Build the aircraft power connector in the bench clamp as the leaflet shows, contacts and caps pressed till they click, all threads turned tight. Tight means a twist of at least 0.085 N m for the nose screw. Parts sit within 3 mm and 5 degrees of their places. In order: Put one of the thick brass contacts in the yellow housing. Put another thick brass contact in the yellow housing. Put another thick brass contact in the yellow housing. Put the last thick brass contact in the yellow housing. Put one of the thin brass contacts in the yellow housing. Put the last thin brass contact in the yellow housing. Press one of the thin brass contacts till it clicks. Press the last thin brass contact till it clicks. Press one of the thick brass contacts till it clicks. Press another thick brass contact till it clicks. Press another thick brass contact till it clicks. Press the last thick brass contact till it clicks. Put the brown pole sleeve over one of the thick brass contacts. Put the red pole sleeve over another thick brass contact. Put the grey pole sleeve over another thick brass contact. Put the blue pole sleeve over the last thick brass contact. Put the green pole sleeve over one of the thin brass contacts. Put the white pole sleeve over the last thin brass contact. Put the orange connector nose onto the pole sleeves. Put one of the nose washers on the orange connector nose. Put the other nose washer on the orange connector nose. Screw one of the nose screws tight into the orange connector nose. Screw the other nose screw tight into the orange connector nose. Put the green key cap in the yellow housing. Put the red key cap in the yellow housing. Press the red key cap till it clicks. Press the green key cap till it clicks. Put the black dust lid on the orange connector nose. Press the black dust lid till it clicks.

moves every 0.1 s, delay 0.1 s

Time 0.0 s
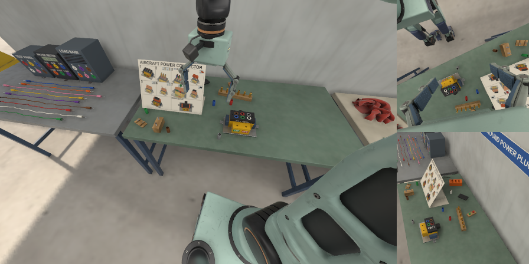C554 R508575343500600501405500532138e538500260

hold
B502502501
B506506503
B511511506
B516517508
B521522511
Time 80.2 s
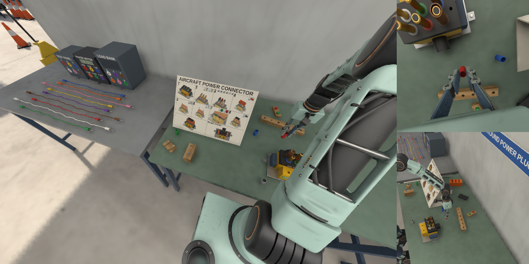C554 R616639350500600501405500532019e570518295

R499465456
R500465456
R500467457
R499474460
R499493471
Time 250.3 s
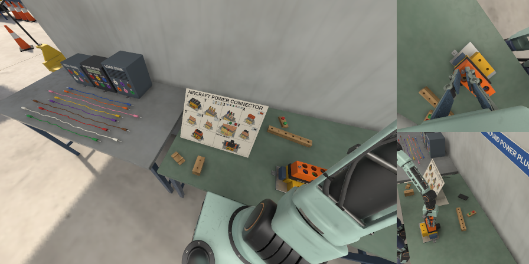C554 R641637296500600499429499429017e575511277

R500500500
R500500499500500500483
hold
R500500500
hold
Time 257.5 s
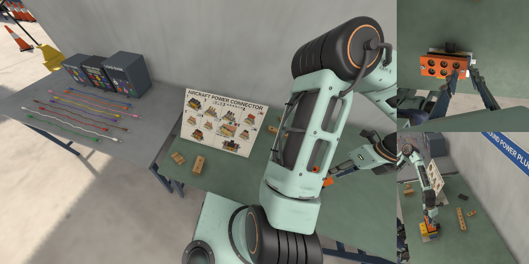C554 R641635297500600499599500515034e561530312

R500499499500445501500e506484481
R500500500500445500500
R499500500500444500500
R500500500500445501500
R500500500500445501500e507489481
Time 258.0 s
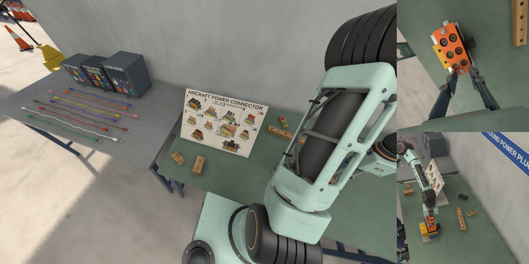C554 R641635297501600499536501593034e565520300

R500500500500445501500
R500498500500448500500
R501489504501466500500
R500482512501485500500
R501489529500490500500
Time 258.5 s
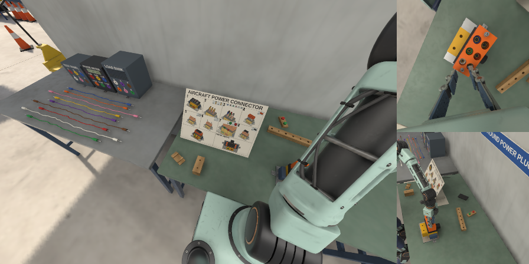C554 R641633297501600499449501586034e567514290

R502502544500487499500e499510518
R503512553501484499500e503515523
R502515554501484499500
R503515552502484499500
R503515552502484499500
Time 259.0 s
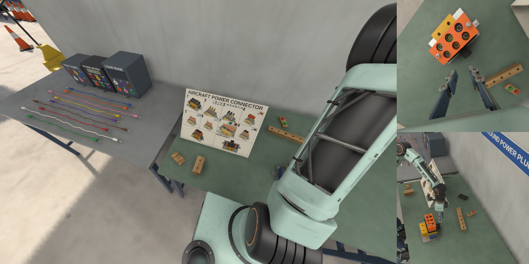C554 R642634320502600500429501570034e568520298

R503515552502484499500
R503516554502483499500
R504515553502483499500
R504515553503483499500e510527520
R503515553503484499500
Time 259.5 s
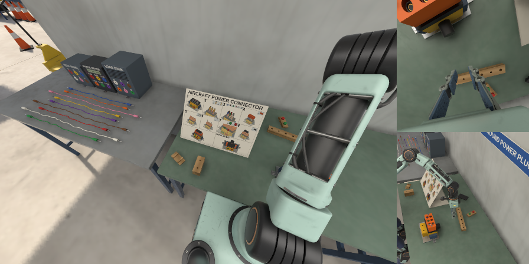C554 R643642349502600503411501545034e573532309

R503515553503484500500
R503515553502483500500
R504516553502483499500
R503515552503484499500
R503514548503485500500
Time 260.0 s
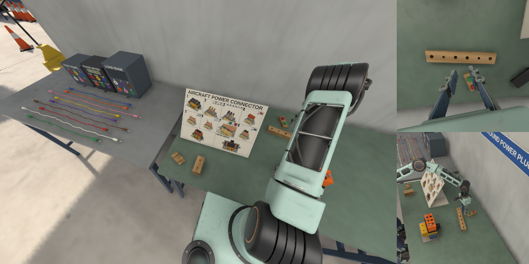C554 R644651377501600506401500515034e580551319

R503515534502490500500
R502517520502494500500
R502510508
R501503502
hold
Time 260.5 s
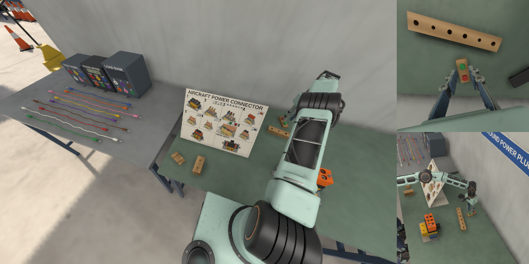C554 R644658393500600508400500498034e588570322

hold
hold
hold
hold
R500509499
R500518497499500500500
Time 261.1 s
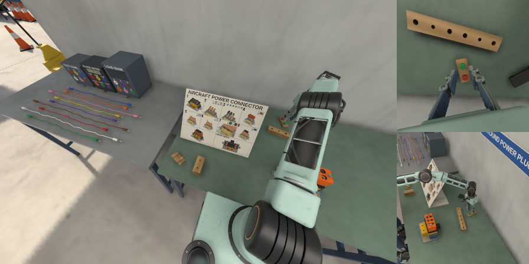C554 R644658393500600509400500498034e588570323

R500521498
R500516499
R500508500
R500503500
hold
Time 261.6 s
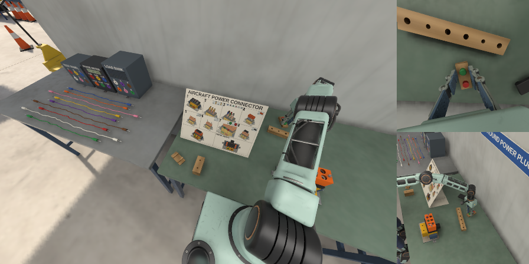C554 R644666392500600508400500498034e588574323

hold
R500499500500500500466
hold
R500500500
hold
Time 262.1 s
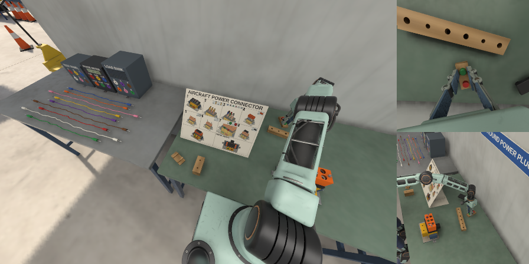C554 R644666393500600508400500498020e588574323

hold
hold
R500499500
R500495500
R500489498
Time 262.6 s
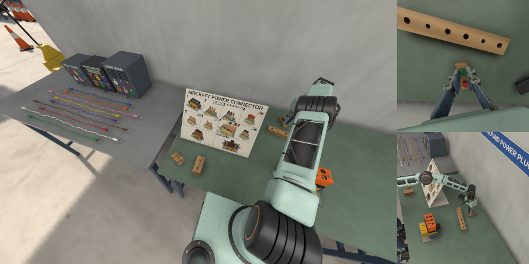C554 R644666392500600508400500498018e588574323

R497482487500501500500
R493477475500502500500e480452495
R488476463500504500500
R486479455499505500500
R486482451499505500500
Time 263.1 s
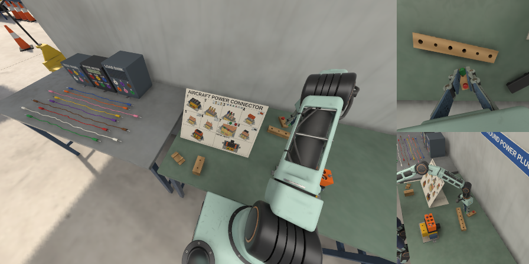C554 R641655380501600509400500502018e581555321

R486483450499504500500
R486482451499504501500
R486482451499505501500
R486482451499505501500e484468477
R486482451498505501500
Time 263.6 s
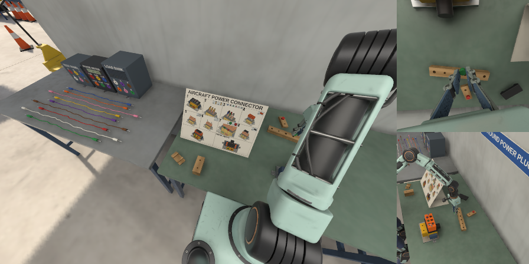C554 R634646354502600510401500511018e572530308

R486482452498504501500
R487483452499505501500
R487482451499505501500
R487482451499505500500
R487482452499504500500
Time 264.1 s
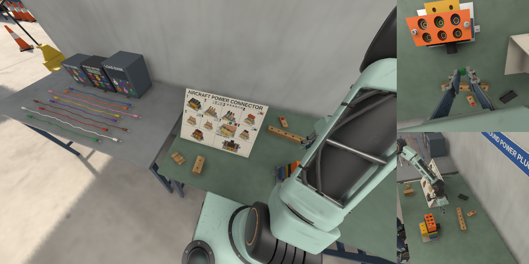C554 R627636328502600509402500520018e564514291

R487482452499504501500
R487482451499505501500
R487484452499505501500
R488491454499504500500
R489501457498504500500
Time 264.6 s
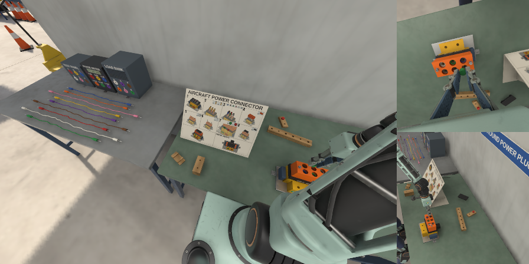C554 R620627302503599510404500528018e556503269

R492515468498504501500
R495526480
R498531490499501500500
R500530496
R500529499e515510525
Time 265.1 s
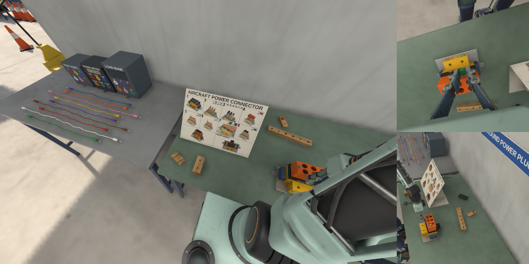C554 R617638289502600508405500532018e557502266

R500528500e516510522
R500525500e517509517
R501520499e516508512
R500511500
hold
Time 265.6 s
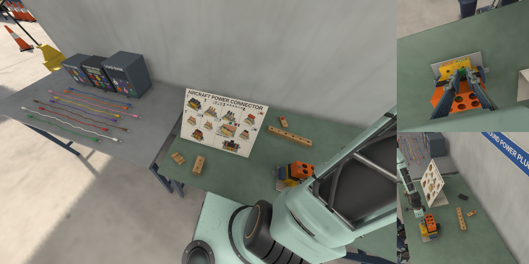C554 R617651289502600508405500532018e566508277

R500500500
hold
hold
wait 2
R499502500
R498504499
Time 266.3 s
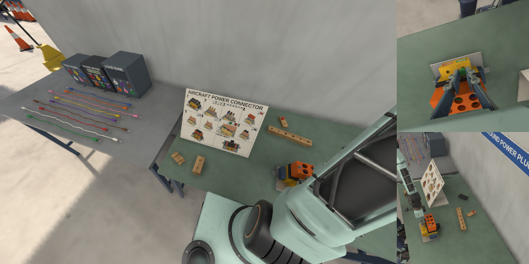C554 R617651289503600508405500532018e567508277

R498503499
R499502500
R500504500
R500507500
R500506500
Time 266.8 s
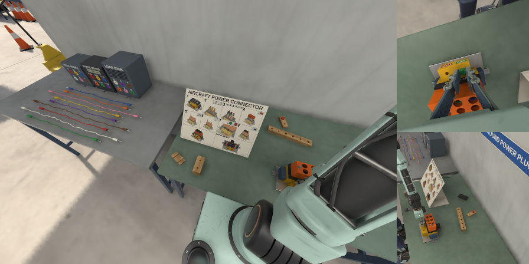C554 R616653289503600508405500532018e568509278

hold
hold
hold
R500500500500500500517
hold
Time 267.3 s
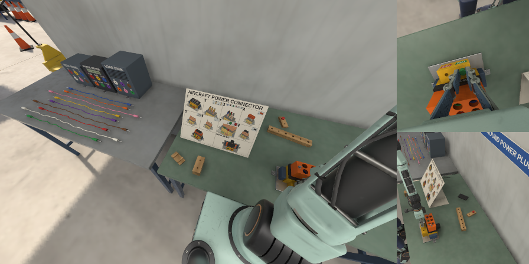C554 R616655289503600508405500532018e569509278

hold
hold
hold
hold
R500497500
R500491500
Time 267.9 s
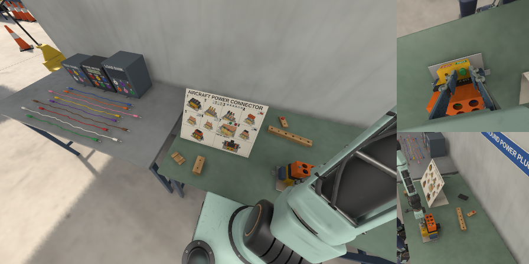C554 R616654289503600508405500532035e569509278

R500480500
R500466500
R500456502
R501450506
R505455516500500500500
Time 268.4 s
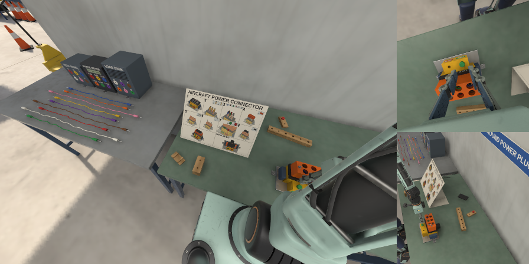C554 R616638289503600508405500532035e559504269

R509467531501500500500
R512484544502500500500
R513501551
R514512552502500499500
R514515553503500499500e511517544
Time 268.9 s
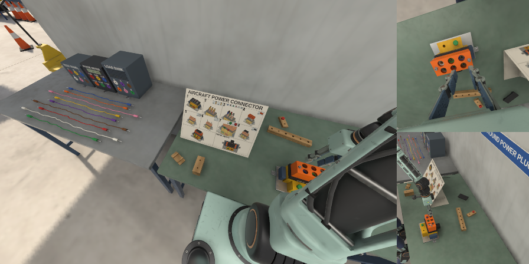C554 R621628309503599510405500532035e556503270

R513515551503500499500
R513515552503500499500
R514516552503500499500
R515516552504500499500
R514515552504501498500
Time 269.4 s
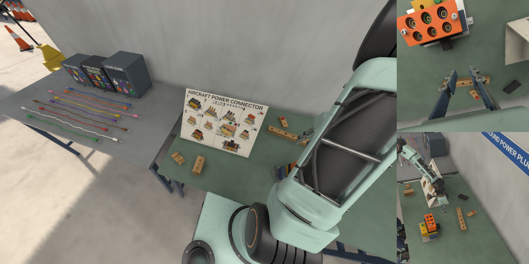C554 R628636337504599514405500532035e562514292

R514515552
R514515553503500498500
R515516552504500499500e511530528
R514515552504500499500
R514515552503500498500
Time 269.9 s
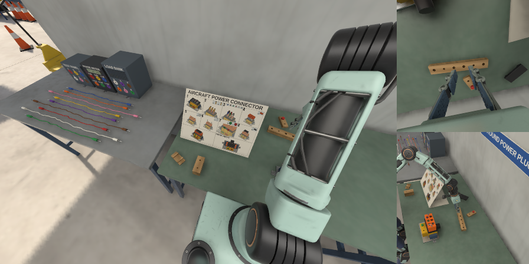C554 R635644365506598518405500532035e568528308

R514515552503500498500
R515515552503500499500
R515516551504500499500
R514515550
R511515541503500499500
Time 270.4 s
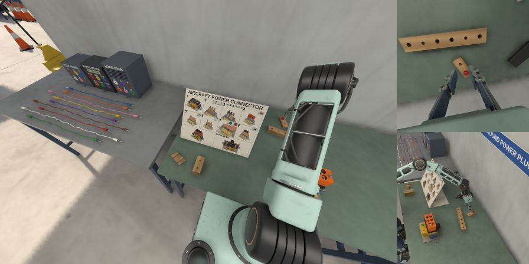C554 R642652393507597522405500532035e576550321

R508517526
R505513512502500499500
R503506505502500499500
hold
hold
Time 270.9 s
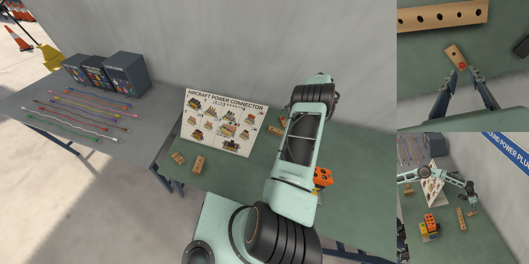C554 R644658403508597524405500532035e581565325

hold
hold
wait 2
R500508499
R500516499
R500519499
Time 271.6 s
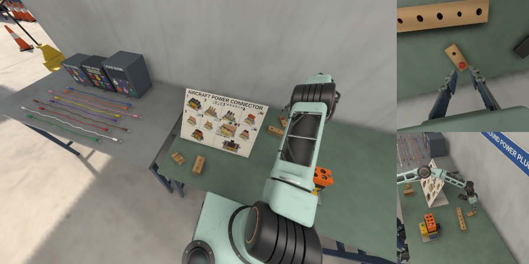C554 R644659403508597525405500532035e581565325

R500515500
R500509499
R500503500
hold
hold
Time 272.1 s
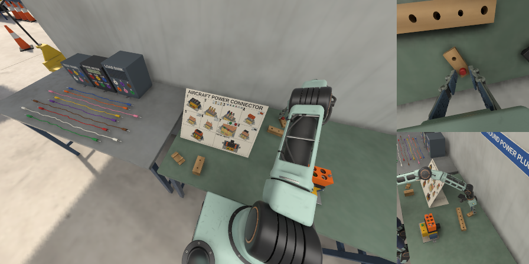C554 R644666403508597525405500532035e582568325

R500500500500500500465
hold
hold
hold
hold
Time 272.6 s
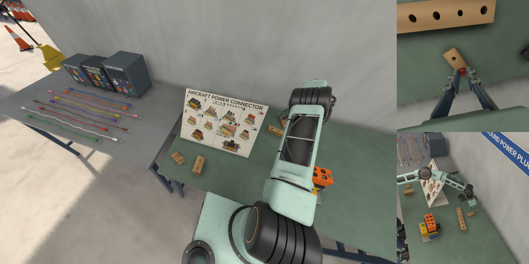C554 R644666403508597525405500532019e582568325

hold
R500499500
R500495500
R500489498
R498482487e490477498
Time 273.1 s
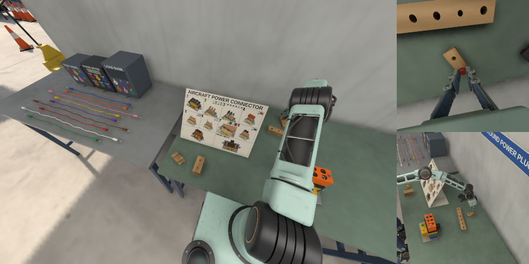C554 R644665403508597525405500532018e582568325

R496478473e486462493
R494478461
R493482453
R492484450
R491484449
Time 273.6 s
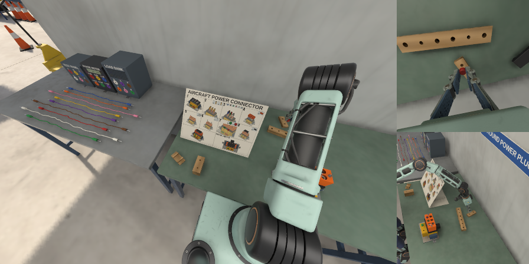C554 R642654387509596526405500532018e576547319

R492484449
R493484449
R492484450
R492484450e491471474
R493483450
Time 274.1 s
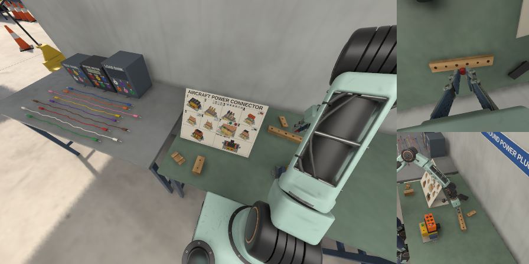C554 R638646360509596526405500532018e572526304

R493483450
R493484450
R493484450
R493484449
R493484450
